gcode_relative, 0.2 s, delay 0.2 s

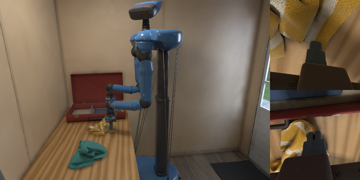R 359 -141 132, 0 0 -100, -100 -8 0, 3. L 357 80 37, -1 0 -100, -100 -9 1, 0. Base. Camera 298 1511 785, -11 -96 -27, -99 12 -2

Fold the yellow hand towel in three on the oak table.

T1 G91 G1 X-1.0 Y1.5 Z-4.9 A0.0 B0.1 C-0.5 S0.1
T2 G91 G1 X-1.0 Y-0.6 Z4.6 A0.0 B0.0 C7.6 S40.0
